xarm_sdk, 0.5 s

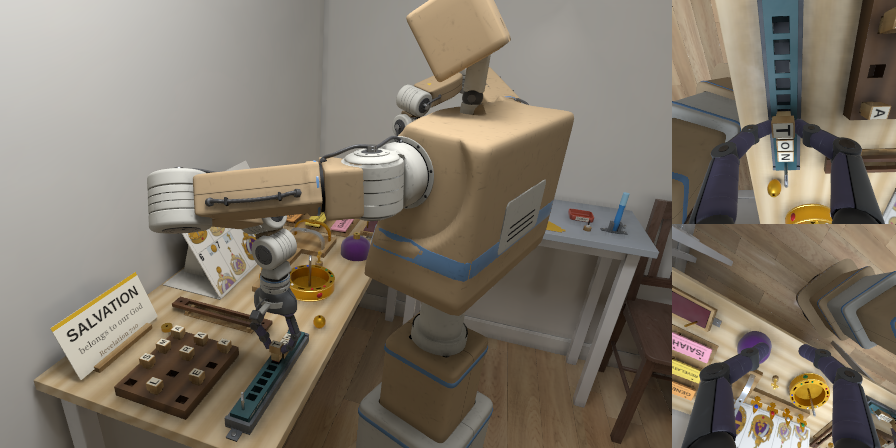R 323 -280 220, 0 0 -100, -77 63 0, 34, tips 0 -26 146, 0 25 147. L 230 299 77, 0 0 -100, 92 38 0, 19, tips 0 17 145, 0 -18 146. Base. Camera -356 808 725, 59 -69 -42, -75 -66 4
right.set_servo_cartesian([323.0, -280.1, 219.6, -179.8, 0.0, -129.3])
right.set_gripper_position(229)
right.move_thumb(0.0, -25.5, 146.1)
right.move_index(0.0, 25.1, 146.8)
left.set_servo_cartesian([230.3, 299.4, 76.6, -179.8, -0.3, 112.6])
left.set_gripper_position(129)
left.move_thumb(0.0, 17.4, 145.0)
left.move_index(0.0, -18.3, 145.8)
base.move(0.0, 0.0, 0.0)

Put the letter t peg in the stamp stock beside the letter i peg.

right.set_servo_cartesian([322.9, -280.1, 219.4, -179.8, 0.0, -129.3])
right.set_gripper_position(228)
right.move_thumb(0.0, -25.7, 146.1)
right.move_index(0.0, 24.7, 147.0)
left.set_servo_cartesian([230.2, 299.6, 65.0, -180.1, 0.1, 112.9])
left.set_gripper_position(30)
left.move_thumb(0.0, -8.5, 131.6)
left.move_index(0.0, 21.6, 122.7)
base.move(0.1, 0.0, 0.0)
